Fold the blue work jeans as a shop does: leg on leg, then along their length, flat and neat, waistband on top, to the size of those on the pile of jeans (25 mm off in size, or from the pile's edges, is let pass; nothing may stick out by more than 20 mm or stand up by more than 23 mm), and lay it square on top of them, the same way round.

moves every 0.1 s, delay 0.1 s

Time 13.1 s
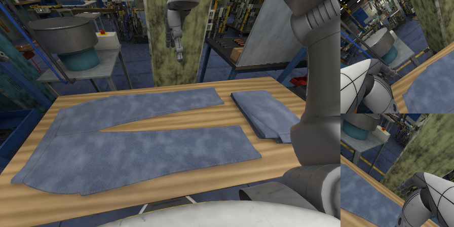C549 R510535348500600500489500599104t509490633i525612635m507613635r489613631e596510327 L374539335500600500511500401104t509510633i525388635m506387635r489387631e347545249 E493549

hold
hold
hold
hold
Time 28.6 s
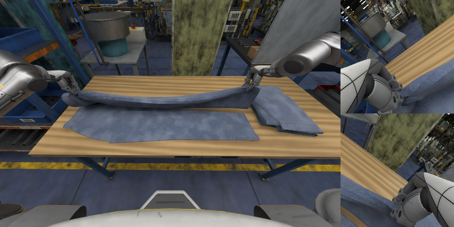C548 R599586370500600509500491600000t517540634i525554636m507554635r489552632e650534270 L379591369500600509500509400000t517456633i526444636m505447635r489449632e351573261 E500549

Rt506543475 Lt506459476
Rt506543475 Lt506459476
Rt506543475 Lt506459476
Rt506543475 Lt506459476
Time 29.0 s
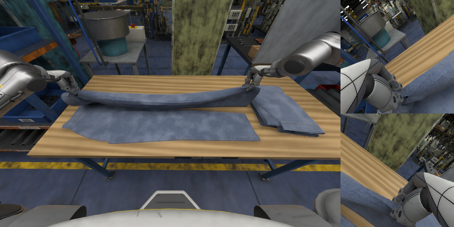C549 R599587369500600509500491600000t517540634i525554636m507554635r489552632e650534268 L379592368500600508500508400000t517456633i526444636m505447635r489449632e350573259 E500549

Rt506543475 Lt506459476
Rt506543475 Lt506459476
Rt506543475 Lt506459476
Rt506543475 Lt506459476
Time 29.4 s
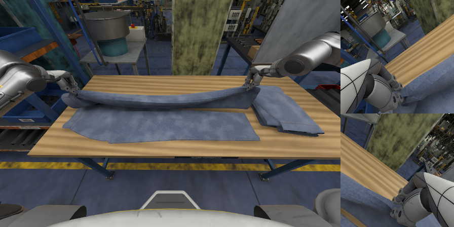C549 R599587369500600509500491600000t517540634i525554636m507554635r489552632e650534268 L379592368500600508500508400000t517456633i526444636m505447635r489449632e350573259 E500549

R500499498t506543475 L500499498t506459476
Rt506543475 L500499499t506459476
Rt506543475 Lt506459476
Rt506543475 Lt506459476
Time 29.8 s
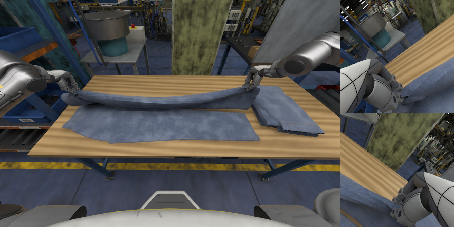C549 R598587369500600509501491600000t517540634i525554636m507554635r489552632e650534268 L379592368500600508500508400000t517456633i526444636m505447635r489449632e350573259 E500549

Rt506543475 Lt506459476
Rt506543475 Lt506459476
Rt506543475 Lt506459476
Rt506543475 Lt506459476
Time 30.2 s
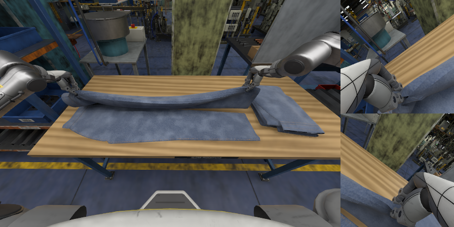C549 R598587369500600509500491600000t517540634i525554636m507554635r489552632e650534268 L379592368500600508500508400000t517456633i526444636m505447635r489449632e351573259 E500549

Rt506543475 Lt506459476
Rt506543475 Lt506459476
Rt506543475 Lt506459476
Rt506543475 Lt506459476
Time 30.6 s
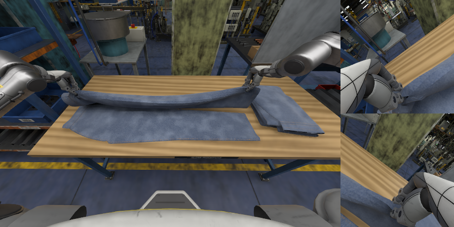C549 R598587369500600509500491600000t517540634i525554636m507554635r489552632e650534268 L379592368500600508500508400000t517456633i526444636m505447635r489449632e351573259 E500549

Rt506543475 Lt506459476
Rt506543475 Lt506459476
Rt506543475 Lt506459476
Rt506543475 Lt506459476
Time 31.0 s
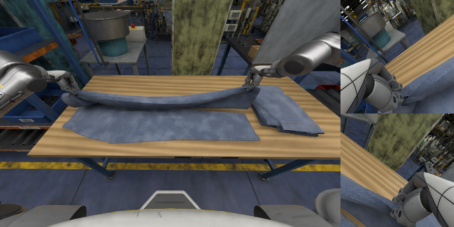C549 R598587369500600509500491600000t517540634i525554636m507554635r489552632e650534268 L379592368500600508500508400000t517456633i526444636m505447635r489449632e351573259 E500549

Rt506543475 Lt506459476
Rt506543475 Lt506459476
Rt506543475 Lt506459476
Rt506543475 Lt506459476
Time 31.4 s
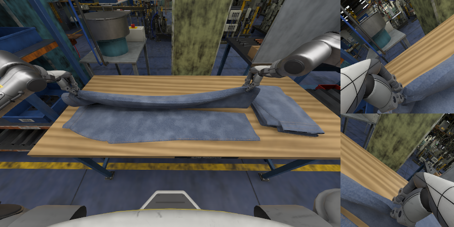C549 R598587369500600509500491600000t517540634i525554636m507554635r489552632e650534268 L379592368500600508500508400000t517456633i526444636m505447635r489449632e351573259 E500549

Rt506543475 Lt506459476
Rt506543475 Lt506459476
Rt506543475 Lt506459476
Rt506543475 Lt506459476
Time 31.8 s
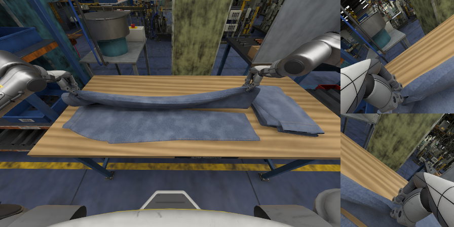C549 R598587369500600509500491600000t517540634i525554636m507554635r489552632e650534268 L379592368500600508500508400000t517456633i526444636m505447635r489449632e351573259 E500549

Rt506543475 Lt506459476
Rt506543475 Lt506459476
Rt506543475 Lt506459476
R501500497501500500500t506543475 L500499497501500500500t506459476
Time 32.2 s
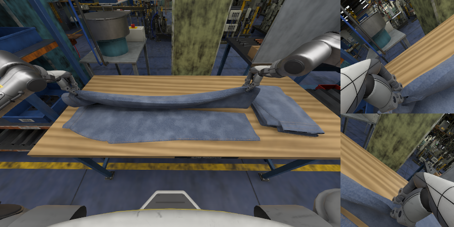C549 R598587369500600509500491600000t517540634i525554636m507554635r489552632e650534268 L379592368500600508500508400000t517456633i526444636m505447635r489449632e351573259 E500549

R501501494502500500500t506543475 L500501495502500500500t506459476
R500503489503500500500t506543475 L500503491503500500500t506459476
R500504485504500500500t506543475 L499505489504500500500t506459476
R501506482505500500500t506543475 L499506486505500500500t506459476
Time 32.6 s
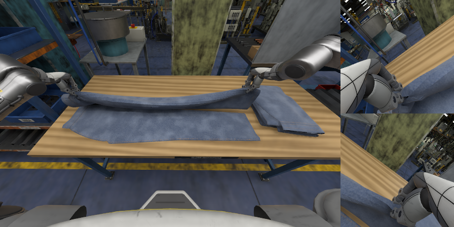C549 R598588366500599512501488599000t517540634i525554636m507554635r489552632e651533266 L379593366500599512500512401000t517456633i526444636m505447635r489449632e350574256 E500549

R501508480506500500500t506543475 L499508485506500500500t506459476
R501509479507499500500t506543475 L499509484506500500500t506459476
R501509478507499500500t506543475 L499508484506500500500t506459476
R501510479507500500500t506543476 L500508485506500500500t506459476
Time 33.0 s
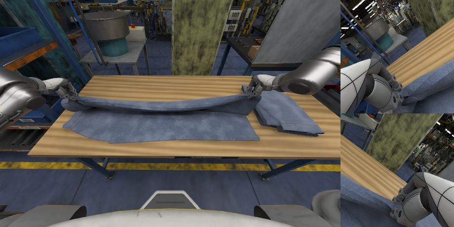C548 R598592359500598521500479598000t517540634i525554636m507554635r489552632e652530258 L379596361500598520500520402000t517456633i526444636m505447635r489449632e350579248 E500549

R501511480506500500500t506543476 L500509485506500500500t506459476
R500513482506500500500t506543475 L499511486506500500500t506459476
R501515483505500500500t506543475 L499512488506500500500t506459476
R501517484505500500500t506543476 L499513489505500500500t506459476
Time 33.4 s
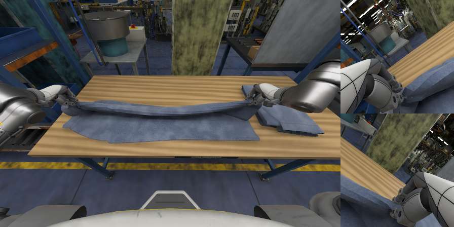C548 R598596353500596528500472596000t517540634i525554636m507554636r489552632e652527251 L379600356500596527500527404000t518456633i526444636m505447635r489449632e352587238 E500549

R501517485505500500500t506543476 L500513489505500500500t506459476
R500517485506500500500t506543476 L500513489506500500500t506459476
R500516485506500500500t506543476 L500513489506500500500t506459476
R500514486505500499500t506543476 L500512490505500500500t506459476
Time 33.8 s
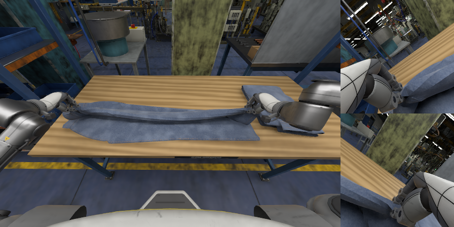C548 R598604347500593537500463593000t517540634i525554636m507554636r489552632e653526248 L378606352500593536500536407000t518456633i526444636m505447635r489449632e356595230 E500549

R500511489504500499500t506543476 L500510492504500500500t506459476
R500510491503500500500t506543476e503508496 L500508493504500500500t506459476
R498510492503499500500t506543476e504518494 L500507494503500500500t506459476
R497509493502499500500t506543476e507528488 L500505495503500500500t506459476
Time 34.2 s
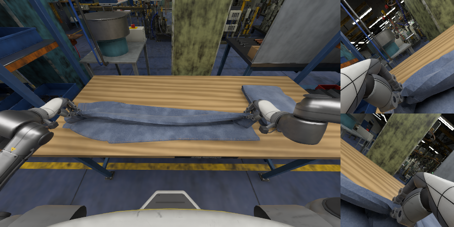C548 R598609343500591542500458591000t517540634i525554636m507554636r489552632e653528247 L379610349500591542500542409000t518456633i526444636m505447635r489449632e360602224 E500549

R500506494502500500500t506543476e507533483 L500504495t506459476
R503505493502501500500t506543476e506532480 L500504496502500500500t506459476
R502504493503501500500t506543476e504529483 L499504496502500500500t506459476
R501504494t506543476e503529484 L499504496502500500500t506459476
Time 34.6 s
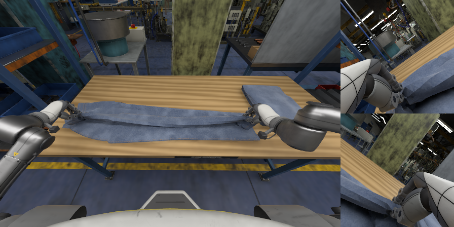C548 R598611341500590544500456590000t517540634i525554636m507554636r489552632e656539241 L378612348500590544500544410000t518456633i526444636m505447635r489449632e362605221 E500549

R501507493503500500500t506543476e503538478 L500506494503500500500t506459476
R501510491504500500500t506543476e500550471 L500508492504500500500t506460476
R501510490504500500500t506543476e497549471 L500507493504500500500t506460476
R501508492503500500500t506543476e496540475 L500506494503500500500t506460476
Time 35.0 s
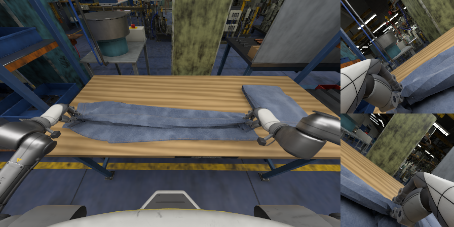C548 R598614339500588548500452588000t517540634i525554636m507554636r489552632e657554232 L379615346500588548500548412000t518456633i526444636m505447635r489449632e366608217 E500549

R500504495t506543476e496525485 L500504497t506460476
R500501498501500500500t506543476e498510494 Lt506460477
Rt506543476 Lt506460477
Rt506543476 Lt506460476
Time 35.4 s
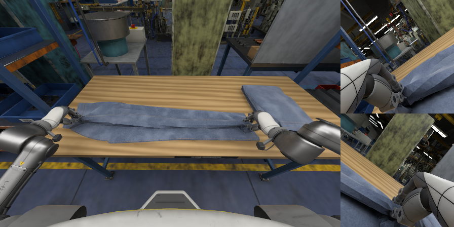C548 R599617337500586550500450586000t517540634i525554636m507554636r489552632e655566225 L378617345501587550500550413000t518456633i526444636m505447635r489449632e368611215 E500549

Rt506543476 Lt506460476
R500497500t506543476 Lt506460476
R500493502t506543476e501501500 Lt506460476
R500488505t506543476e500503502 Lt506460476
R500483507t506543476e499503505 Lt506460476
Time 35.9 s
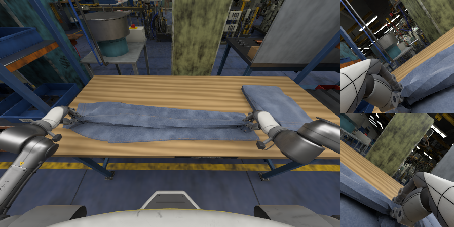C548 R598616337500587550500450587000t517540634i525554636m507554636r489552632e655566225 L378617345501587550500550413000t518456633i526444636m505447635r489449632e368611215 E500549

R500479509t506543476e500502506 Lt506460476
R500476511t506543476e500501509 Lt506460476
R501476514t506543476e500504511 Lt506460476
R501478517t506543476e501501515 Lt506460476
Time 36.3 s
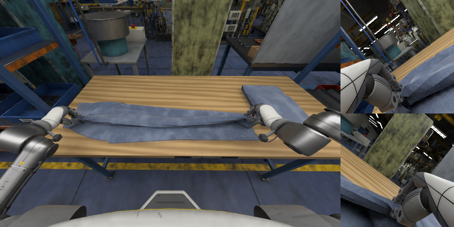C548 R598608341500587550500450587000t517540634i525554636m507554636r489552632e655567228 L378617345501587550500550413000t518456633i526444636m505447635r489449632e368611215 E500549

R500481520t506543476 Lt506460476
R500483522t506543476 Lt506460476
R500487524t506543476 Lt506460476
R500492525t506543476 Lt506460476
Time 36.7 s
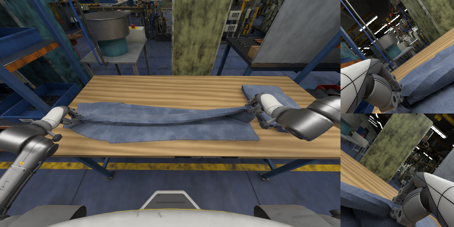C548 R598601348500587550500450587000t517540634i525554636m507554636r489552632e656566236 L379617345501587550500550413000t518456633i526444636m505447635r489449632e368611215 E500549

R501496526t506543476 Lt506460476
R501499527t506543476 Lt506460476
R501501525t506543476 Lt506460476
R500501523t506543476 Lt506460476
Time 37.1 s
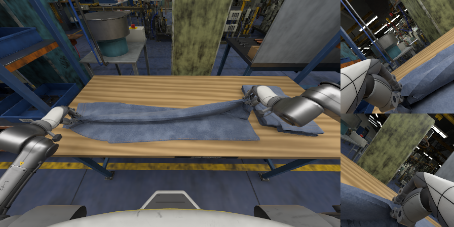C548 R598599360500587550500450587000t517540634i525554636m507554636r489552632e655568246 L379617345500587550500550413000t518456633i526444636m505447635r489449632e368611214 E500549

R500501518t506543476 Lt506460476
R501500512t506543475 Lt506460477
R501499506t506543475 Lt506460477
Rt506543476 Lt506460476
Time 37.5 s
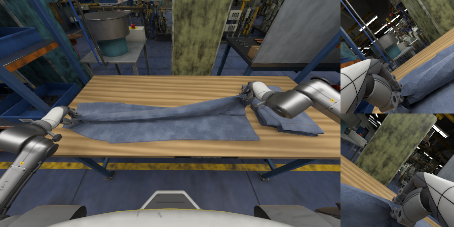C548 R598599368500587550500450587000t517540634i525554636m507554636r489552632e653571252 L379617345501587550500550413000t518456633i526444636m505447635r489449632e368611214 E500549

Rt506543476 Lt506460476
Rt506543476 Lt506460476
R501500500t506543475 Lt506460477
Rt506543475 Lt506460477
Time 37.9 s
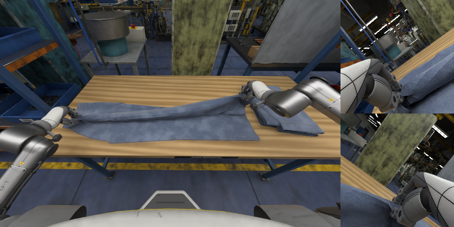C548 R598599369500587550500450587000t517540634i525554636m507554636r489552632e653571253 L379617345501587550500550413000t518456633i526444636m505447635r489449632e368611214 E500549

Rt506543476 Lt506460476
Rt506543476 Lt506460476
Rt506543476 Lt506460476
Rt506543475 Lt506460476
R501499499t506543475 Lt506460477
Rt506543476 Lt506460477
Rt506543476 Lt506460476
R501497500t506543476 Lt506460476
R501494501t506543475 Lt506460476
R501489503t506543475 Lt506460476
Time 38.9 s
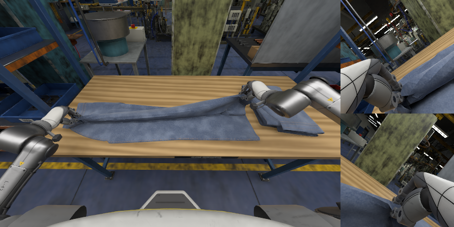C548 R598599369500587550500450587000t517540634i525554636m507554636r489552632e653571253 L379617345501587550500550413000t518456633i526444636m505447635r489449632e368611214 E500549

R501485504t506543476 Lt506460476
R501481506t506543476 Lt506460476
R501478507t506543476 Lt506460476
R501482512t506543475 Lt506460477
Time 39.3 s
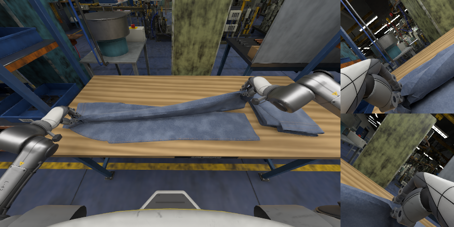C548 R598594371500587550500450587000t517540634i525554636m507554636r489552632e653568256 L379617345501587550500550413000t518456633i526444636m505447635r489449632e368611214 E500549

R501491519t506543475 Lt506460477
R501498523t506543476 Lt506460476
R502501523t506543476 Lt506460476
R502505516t506543476 Lt506460477
